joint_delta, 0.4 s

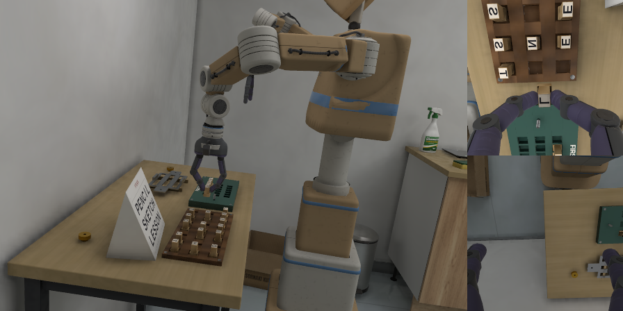R joints 120 28 -101 111 -83 25 83, 354 -205 307, 0 0 -100, 0 100 0, 126, tips 0 -74 146, 0 74 147. L joints 89 40 -113 97 -67 -4 -29, 381 308 87, 0 0 -100, 100 8 0, 9, tips 0 13 146, 0 -14 146. Torso joints 635. Base. Camera 170 1370 443, 13 -96 -23, -98 -16 11

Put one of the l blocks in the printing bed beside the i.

R500501501502500500502500 L467305534379481514582491t500497499i500504498 B500500500
